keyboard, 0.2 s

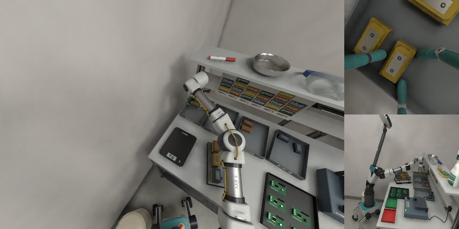R 175 718 599, 5 98 19, -44 19 -88, 55, tips 0 -34 199, 29 17 199, -29 17 200. Base. Camera 737, 0 82 57, 100 0 0

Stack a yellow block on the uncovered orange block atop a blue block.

> x2 thumb 0 3 0 index -2 -2 0 middle 1 -2 0
